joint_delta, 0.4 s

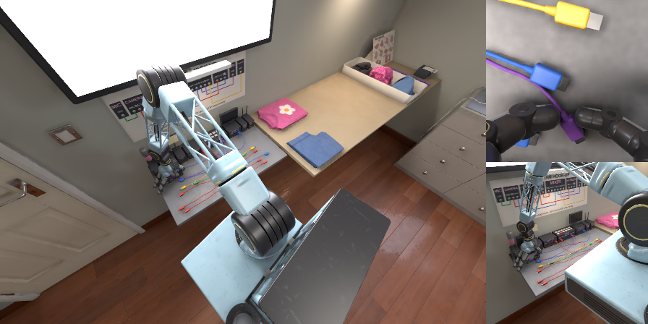R joints 7 62 12 99 -26 22 -64, 710 33 3, -1 1 -100, 4 100 1, 15, tips 0 -20 157, 30 125 157, 0 18 160, -30 122 160. Torso joints 632. Base. Camera -9 151 994, 41 -42 -81, -72 -69 0

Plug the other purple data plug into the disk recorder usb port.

R508501507500501500494493t500505500i500500500m500499499r500504497
